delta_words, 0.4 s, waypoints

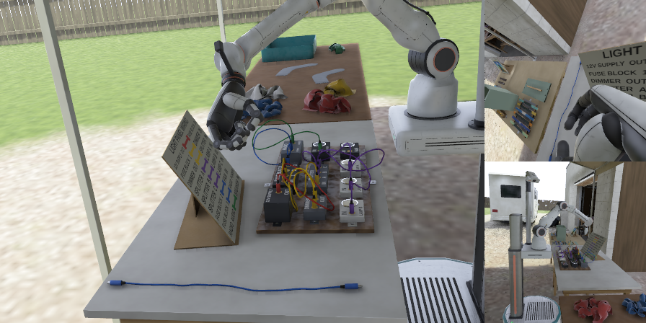R -28 399 1195, 52 33 -79, -75 61 -24, 11, tips 24 44 155, 25 90 156, 8 62 105, -14 57 93, -30 55 85. Base. Camera 687, -4 36 93, 99 11 0

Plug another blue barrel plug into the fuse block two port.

R right 28 down 37 near 80 ccw 19 tipleft 17 close 1t500500500i500499500m500500500r500500500l501500499 B500500500
